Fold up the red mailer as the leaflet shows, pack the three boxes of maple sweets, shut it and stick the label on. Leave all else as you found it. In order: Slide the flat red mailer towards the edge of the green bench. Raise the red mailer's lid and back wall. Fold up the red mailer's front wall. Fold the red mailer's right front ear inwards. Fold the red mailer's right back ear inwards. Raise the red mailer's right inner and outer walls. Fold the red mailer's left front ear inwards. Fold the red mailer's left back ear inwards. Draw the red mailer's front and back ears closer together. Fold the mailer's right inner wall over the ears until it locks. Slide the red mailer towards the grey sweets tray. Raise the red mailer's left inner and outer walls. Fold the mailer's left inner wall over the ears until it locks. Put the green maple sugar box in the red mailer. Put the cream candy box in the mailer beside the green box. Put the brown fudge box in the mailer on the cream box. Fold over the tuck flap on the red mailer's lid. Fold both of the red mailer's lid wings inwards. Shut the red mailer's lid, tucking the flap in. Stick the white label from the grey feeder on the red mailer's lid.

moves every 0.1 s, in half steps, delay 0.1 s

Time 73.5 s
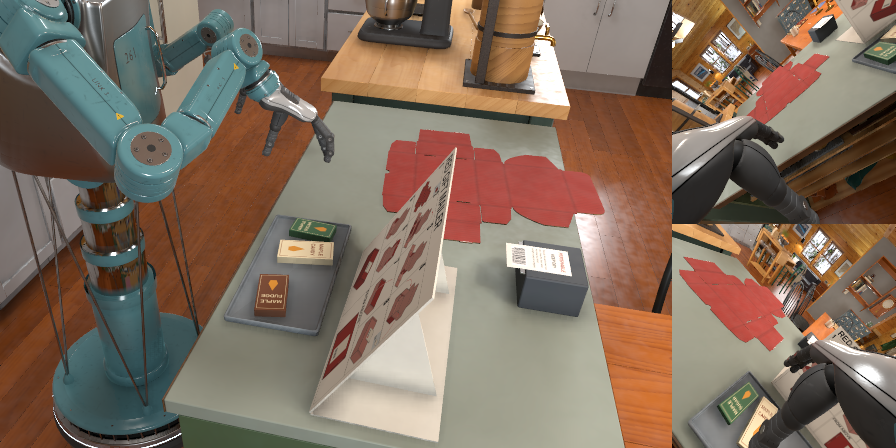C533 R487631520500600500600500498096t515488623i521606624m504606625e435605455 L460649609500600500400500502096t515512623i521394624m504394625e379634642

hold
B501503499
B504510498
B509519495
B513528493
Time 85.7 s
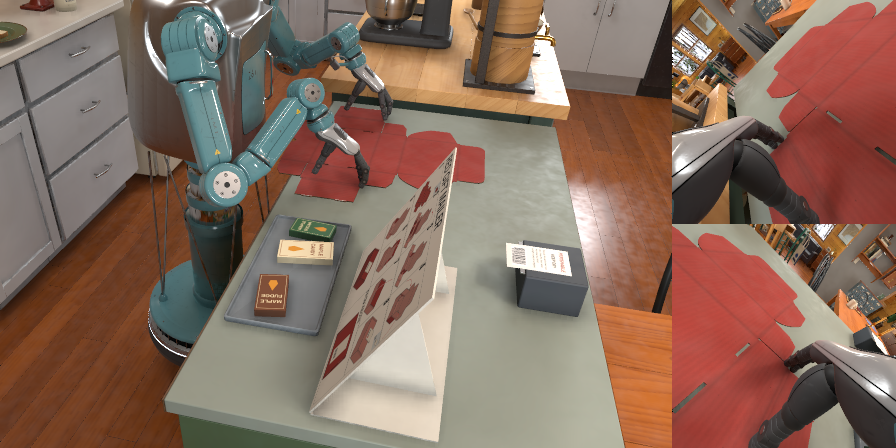C533 R509675578489599502597511479096t515488623i521606624m505606625e447661536 L530675677489599503403488520096t515512623i521394624m504394625e469655731

hold
Lm500500501
hold
L501502498 B499500500
R504504500m500499501 L503502497 B498500500
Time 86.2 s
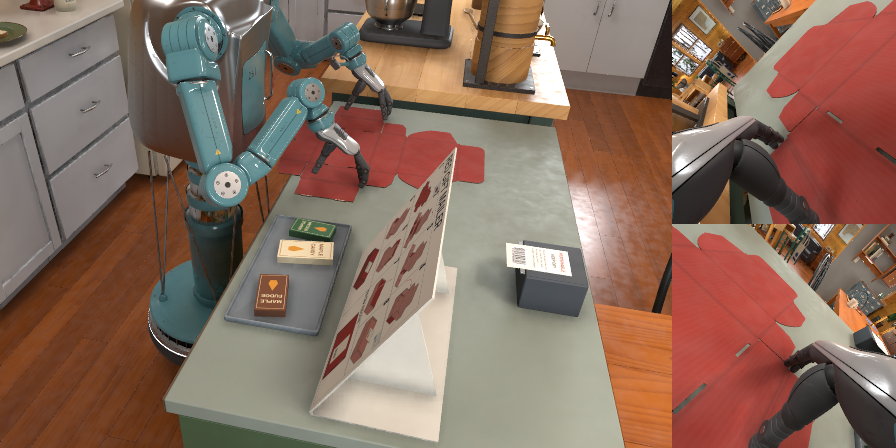C533 R509675578489599502597512479096t515488623i521606624m504606625e447661536 L530675677488599503403488520096t515512623i521394624m504394626e470655731

R508504497i500499500 L506502496m500499500 B497501499
R510504496 L509502495 B495502499
R513504495 L510502496 B494502499
R516504494 L513502495m500499499 B493502499
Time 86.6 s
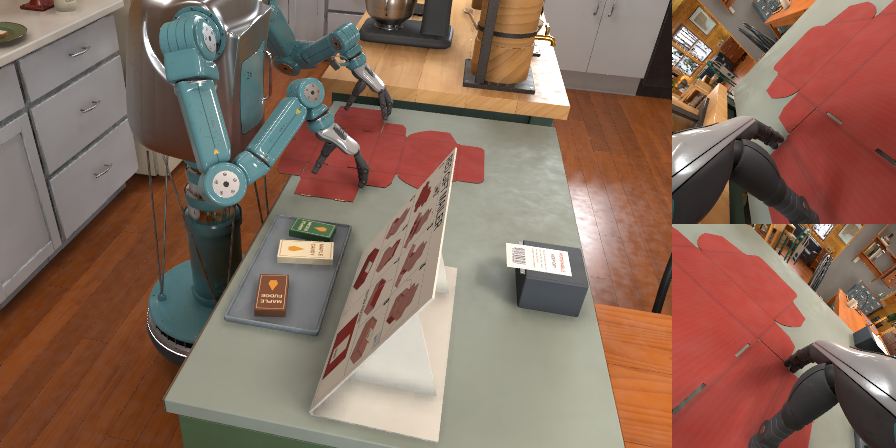C533 R509675578489599502597511479096t515488623i521605624m504606625e446661537 L530675676489599503403488520096t515512623i521394624m504394626e470655731

R518504493 L517502492 B492503499
R521504492 L518502493 B491504499
R524504490 L518500493 B490504499
R524504489499498502500 L522500490 B489504499
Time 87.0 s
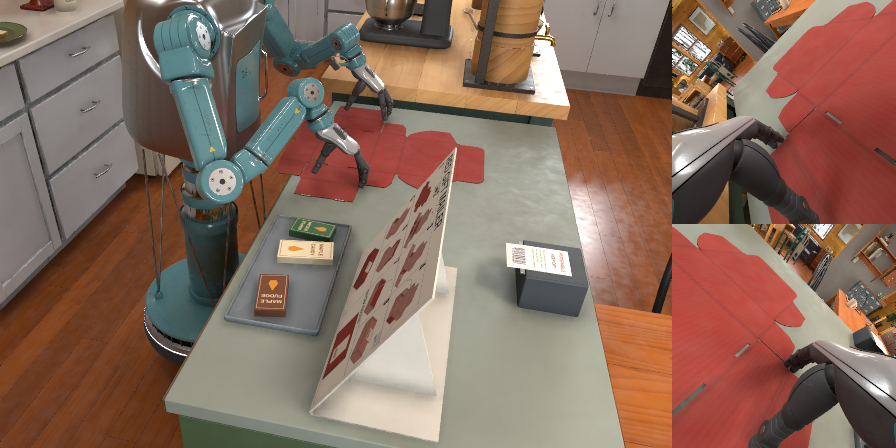C533 R509675578489599502597511479096t515488623i521605624m504606625e444660538 L530675677488599503403488520096t515512623i521394624m504393625e470655731

R527504488 L524500489 B488504498
R529504488 L524500489m500501501 B487504498
R530504487 L524500489500498500500 B486505498
R530504487 L527502488 B486505498
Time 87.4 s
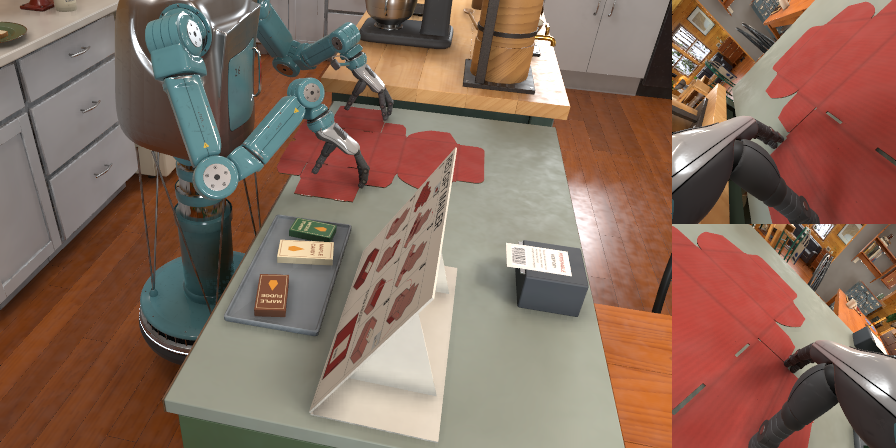C533 R509675578489599502597511479096t515488623i521605624m504606625e441659540 L530675676488599503403488521096t515512623i521394624m504393625e469656730

R532504485501498503500i500498500 L527502488m500501500 B485505498
R534504486i500497501 L529502488 B485506498
R532504485i500496501 L528502486 B485506498
R534504486i500496501 L530502487 B485506498
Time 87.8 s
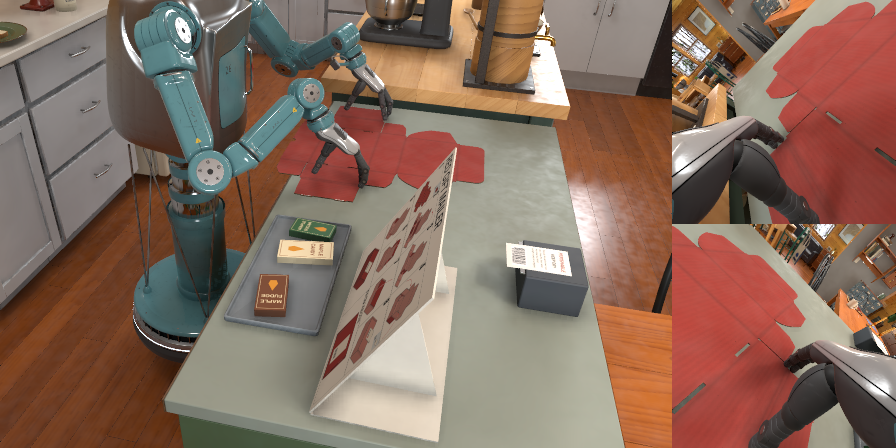C533 R509675578489599502597512479096t515488623i521604624m504606625e438657544 L530675676488599503403488521096t515512623i521394624m504393625e468655729

R535504484i500495501 L530502487500498500500 B484505498
R532504485i500495501 L529502488 B484505498
R532504485500498500500i500494502m500501500 L527500488 B485505498
R532504485i500494502m499499500 L527500488499498502500 B486506498
